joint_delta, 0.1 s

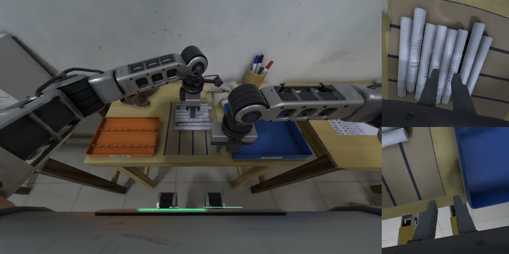R joints 73 40 -90 132 73 -91 93, 286 -110 50, 0 0 -100, -1 -100 0, 26. L joints 71 10 -79 83 -110 94 -21, 448 -8 46, 0 0 -100, -100 1 0, 21. Torso joints 330. Base. Head 0 56. Camera 111 0 441, 56 0 -83, 0 -100 0

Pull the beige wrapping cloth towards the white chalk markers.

R476480481478463515503500 B500500500 E499499
